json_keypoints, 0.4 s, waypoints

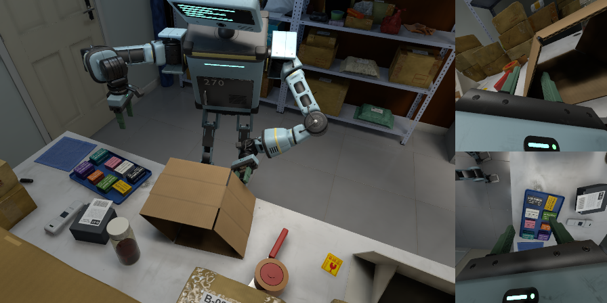R 470 -333 1070, 1 0 -100, 100 0 1, 70. L 536 116 859, 99 -11 0, -9 -78 -62, 44. Base. Camera 1326 134 1729, -74 -7 -67, -11 99 2
{"right": {"points": [468.9, -333.1, 1190.4, 424.9, -333.1, 1069.9, 515.4, -332.9, 1070.8]}, "left": {"points": [416.4, 129.4, 858.8, 532.8, 91.3, 838.7, 538.4, 141.2, 878.3]}, "base": [0.0, 0.0, 0.000]}

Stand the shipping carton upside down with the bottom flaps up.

{"right": {"points": [468.9, -333.3, 1190.1, 424.9, -333.3, 1069.7, 515.3, -333.0, 1070.6]}, "left": {"points": [440.2, 127.4, 858.9, 556.7, 89.3, 838.6, 562.3, 139.2, 878.3]}, "base": [-0.1, 0.0, 0.000]}
